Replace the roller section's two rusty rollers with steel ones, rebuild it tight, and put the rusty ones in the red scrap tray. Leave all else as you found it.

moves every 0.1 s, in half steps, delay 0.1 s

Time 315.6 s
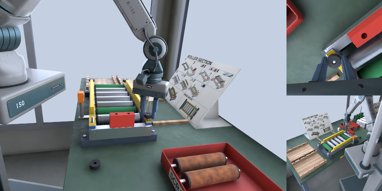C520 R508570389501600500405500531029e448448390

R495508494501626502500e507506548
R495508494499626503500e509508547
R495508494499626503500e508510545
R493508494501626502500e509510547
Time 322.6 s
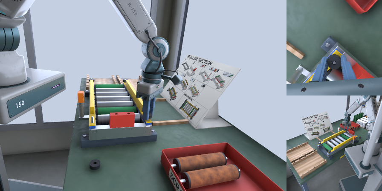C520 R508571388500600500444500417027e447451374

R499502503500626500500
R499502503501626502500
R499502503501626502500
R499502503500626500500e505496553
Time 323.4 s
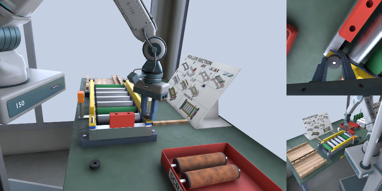C520 R508571388500600500427501568027e449448393

R498502501500626500500
R498502501502626499500
R498502501502626499500e504508551
R498502501500626500500
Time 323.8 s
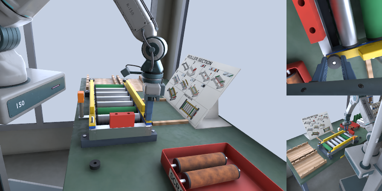C520 R508571388500600500505500600027e450448402

R498502501500624500500
R500502500500624500500
R500502500500626500500
R500502500500626500500
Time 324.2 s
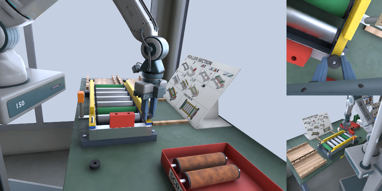C520 R508571389500600500579500561027e451451412

R499502498500626500500
R499502498499624498500
R499502498499624498500
R499502498499626498500
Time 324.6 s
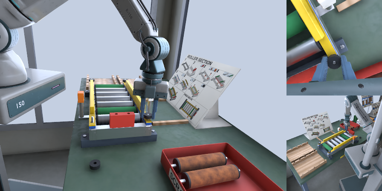C520 R508571389500600500598500479027e452454421

R499502498499626498500
R499502498499624498500e503530549
R499502498499624498500
R499502498499626498500
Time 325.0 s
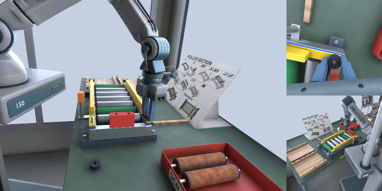C520 R508571389500600500556501417027e452459430

R499502498499624498500
R499502498499610498500
R499502498497592499514
R499502498498556501512
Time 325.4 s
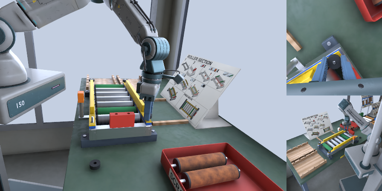C520 R509571389500600501477501403027e453465437

R500500500500522500500
hold
R499500498
hold
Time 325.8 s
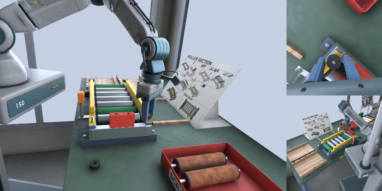C520 R508571389500600500454500411039e453467439

hold
hold
R500498500500452500500e498492492
R500500500500404500500
R499500498500378500500
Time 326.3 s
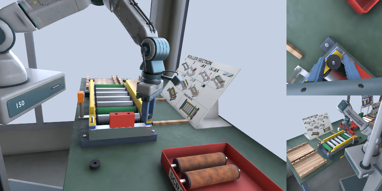C520 R508571389500600500455500411039e453466439

R499500498500378500500
R500498500500376500500
R501498502500376500500
R500500500500376500500e498476463
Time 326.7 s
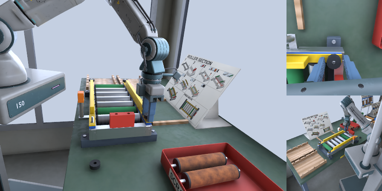C520 R508571389500600500546500411039e452460431

R500500500498376501500
R500500500499376503500
R500500500501376502500
R500498500500378500500
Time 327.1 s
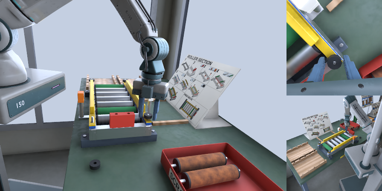C520 R508571389500600500598500478039e452455423

R498500501500378500500
R501498502500376500500
R502500499501376502500
R500500500500376500500
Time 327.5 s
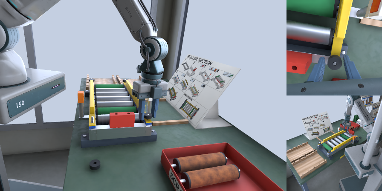C520 R508571389500600500580500560039e451451413

R498500501500378500500
R500498500500378500500
R500500500500378500500
R500500500500376500500e497496461
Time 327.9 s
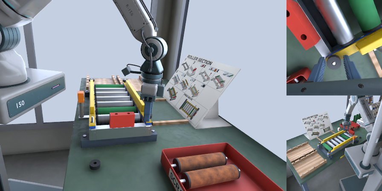C520 R508571389500600500507500600039e450449403

R500500500500376500500
R501500502500376500500
R500500500500378500500
R500500500500378500500
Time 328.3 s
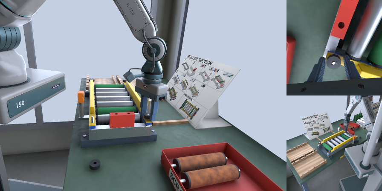C520 R508571389500600500428500569039e449448395

R500500500500376500500
R500500500499376498500
R500500500499376498500
R498500501500378500500
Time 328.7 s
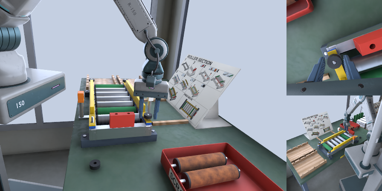C520 R509571388500600500400500490039e449449385

R500500500500378500500
R500500500500378500500e495510458
R500498500500378500500
R498500501500390500500
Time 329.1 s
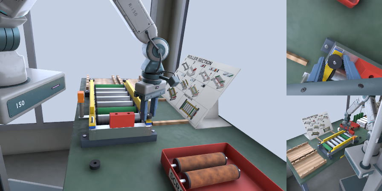C520 R508571388500600500443500418039e448451376

R500500500502410499483
R500500500502446499500
R502500504502478499500
hold
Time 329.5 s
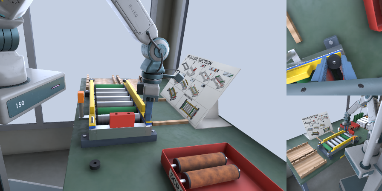C520 R508571388500600500502500400028e447453369

R502500504500500500493
R501500502500500500504
hold
hold
hold
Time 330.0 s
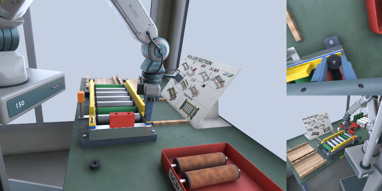C520 R508571388499600500504500400028e447453369

hold
R502500504502550499500
R502500504502598499500
R501500502500624500500
R501500502500624500500
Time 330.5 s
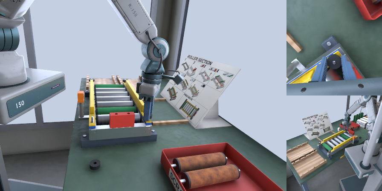C520 R508571388500600500463500407028e447452372

R501500502500626500500
R501500502501626502500
R501500502501626502500e505492553
R501500502500624500500
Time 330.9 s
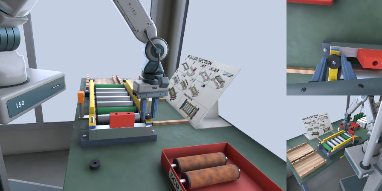C520 R508571388500600500405500468028e448449381

R501500502500624500500
R500500500500624500500
R500500500500626500500
R498500501500624500500
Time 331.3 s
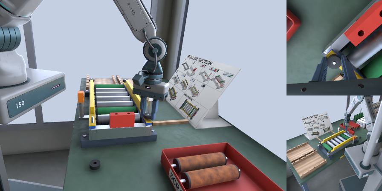C520 R508571388500600500414500551028e449448391

R498502501500624500500
R498502501500624500500
R498502501501624502500
R498502501501624502500
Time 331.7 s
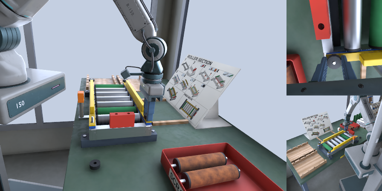C520 R509571388500600500484500599028e450448400

R498502501500624500500
R498502501500624500500e505512553
R498502501500624500500
R498502501500624500500
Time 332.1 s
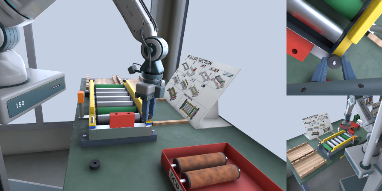C520 R508571389500600500565500576028e451450409

R497502499500624500500
R499502498500624500500
R499500498500624500500
R499502498500622500500
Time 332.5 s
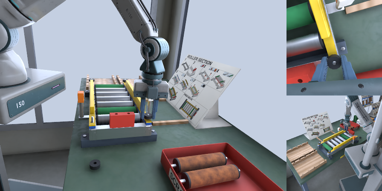C520 R508571389500600500600500499028e452453419

R499502498500622500500
R499502498499624498500
R499502498499624498500e503532552
R499502498500624500500
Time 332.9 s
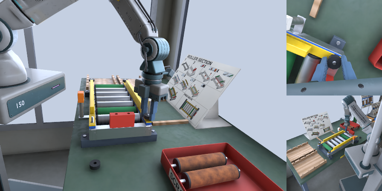C520 R509571389500600500564500424028e452458427

R499502498500624500500
R499502498498622501504
R499502498498610501500
R499502498500590500515
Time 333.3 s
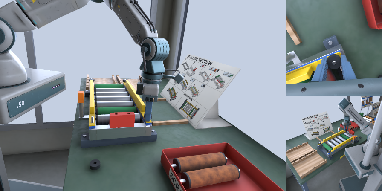C520 R508571389500600501485500401027e453464436

R499502498499554498512
R499500498498522501500
R500500500498504501500
hold
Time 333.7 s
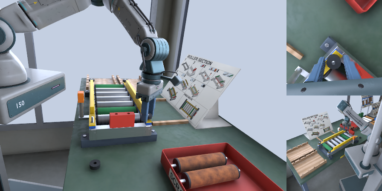C520 R508571389500600500453500412039e453467439

hold
hold
R499500498500452500500
R499500498500404500500e499476474
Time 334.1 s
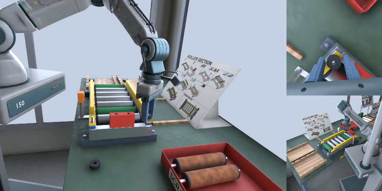C520 R508571389500600500455500411039e453468440

R499498498500378500500
R500498500501376502500
R501498502501376502500
R502500499500376500500
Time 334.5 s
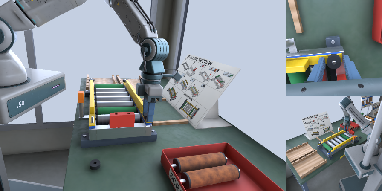C520 R508571389500600500536500407039e453462433

R500500500500376500500
R500500500500376500500e495478462
R500498500500376500500
R500500500500376500500
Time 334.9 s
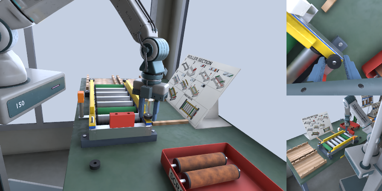C520 R508571388500600500590500457039e452456425

R500498500500378500500
R500500500499378503500
R501500502498376501500
R501500502500376500500
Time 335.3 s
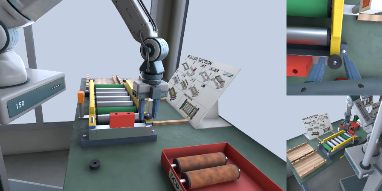C520 R508571388500600500591500541039e451452416

R500498500500376500500
R499500498501378502500
R500500500501378502500
R500500500500376500500e498494459
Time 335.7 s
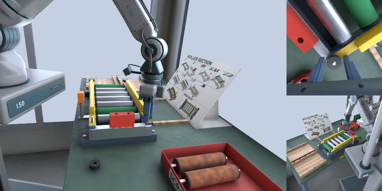C520 R508571389500600500517500598039e450450406

R500500500500376500500
R498500501500376500500
R500500500500378500500
R500498500500378500500
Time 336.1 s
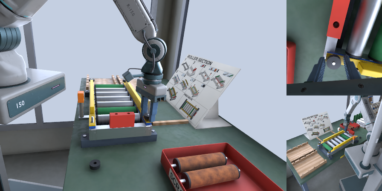C520 R508571389500600500436500577039e450449397

R501500502500376500500
R501500502500376500500
R500500500500378500500
R500500500500378500500
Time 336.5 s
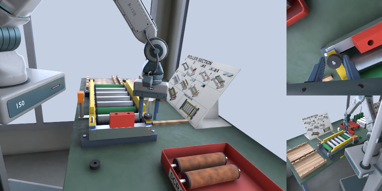C520 R508571389500600500400500501039e449449388

R498500501502376499500e495506458
R500500500502376499500
R500498500499378498500
R500500500499380498500
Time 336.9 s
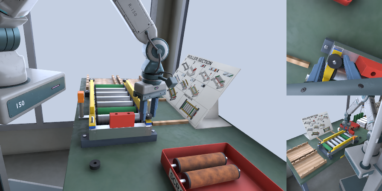C520 R508571389500600500435500424039e448450379

R498500501500390500500
R500500500500410500461
R502500499502446499500
R498500501502478499500
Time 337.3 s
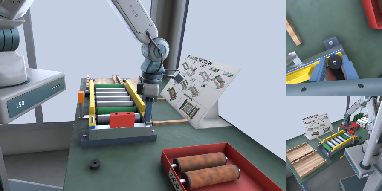C520 R508571388500600500494500400034e447453370

hold
hold
R499500503500500500500
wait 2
R499500503501548502500
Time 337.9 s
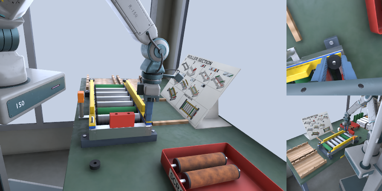C520 R508571388500600500504500400029e447453369

R499502503501596502500
R499502503501622502500
R499502503502624499500
R499502503502624499500
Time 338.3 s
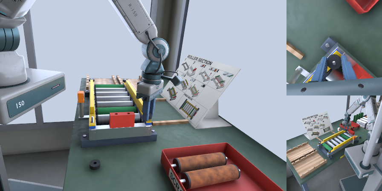C520 R508571388500600500454500411029e448451375

R499502503503624501500
R499502503503624501500
R499502503500624500500
R499502503500624500500e505494553
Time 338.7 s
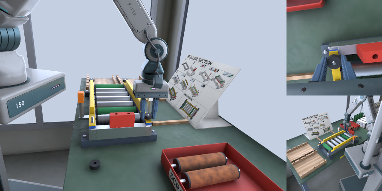C520 R508571388500600500401500487029e448449383

R499502503500624500500
R499502503500624500500
R501502502502624499500
R500502500502624499500
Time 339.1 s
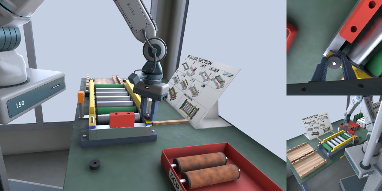C520 R508571388500600500425500566029e449448393

R500502500500624500500
R500502500500622500500
R500502500500622500500
R500502500500622500500
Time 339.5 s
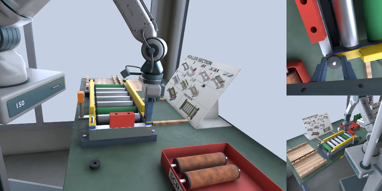C520 R508571388500600500501500600029e450449402

R500502500502624499500e504512551
R500502500502624499500
R500502500500622500500
R500502500500622500500
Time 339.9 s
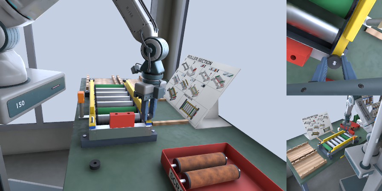C520 R508571389500600500576500565029e451451412

R500502500500622500500
R499502498499622498500
R499502498499618498500
R499502498499596498500
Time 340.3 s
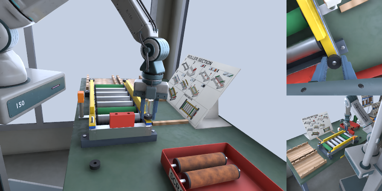C520 R508571389500600500599500486029e452454421

R499502498499570498500
R499502498499554498500
R499502498499550498500
R499502498499548498500
